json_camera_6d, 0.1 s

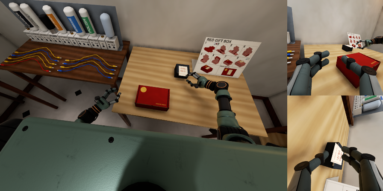R 363 -141 779, -54 -41 73, -20 -78 -59, 32, tips 0 -25 146, 12 24 146, -12 24 146. L -185 -22 659, 67 -66 35, 74 55 -39, 30, tips 0 25 145, 12 -23 147, -12 -23 147. Base. Camera 738, 0 -46 -89
{"right": {"position": [0.363, -0.141, 0.779], "rotation": [-0.816, 0.468, -0.340, -0.202, -0.781, -0.590], "gripper": 0.032, "thumb": [0.000, -0.025, 0.146], "index": [0.012, 0.024, 0.146], "middle": [-0.012, 0.024, 0.146]}, "left": {"position": [-0.185, -0.022, 0.659], "rotation": [-0.061, -0.516, -0.854, 0.740, 0.551, -0.386], "gripper": 0.030, "thumb": [0.000, 0.025, 0.145], "index": [0.012, -0.023, 0.147], "middle": [-0.012, -0.023, 0.147]}, "base": [0.000, 0.000, 0.000]}

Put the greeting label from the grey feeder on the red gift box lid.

{"right": {"position": [0.380, -0.155, 0.790], "rotation": [-0.815, 0.513, -0.267, -0.246, -0.726, -0.643], "gripper": 0.032, "thumb": [0.000, -0.025, 0.146], "index": [0.012, 0.023, 0.147], "middle": [-0.012, 0.023, 0.146]}, "left": {"position": [-0.185, -0.022, 0.659], "rotation": [-0.062, -0.516, -0.855, 0.740, 0.551, -0.386], "gripper": 0.031, "thumb": [0.000, 0.025, 0.145], "index": [0.012, -0.022, 0.147], "middle": [-0.012, -0.023, 0.146]}, "base": [0.000, 0.000, 0.000]}
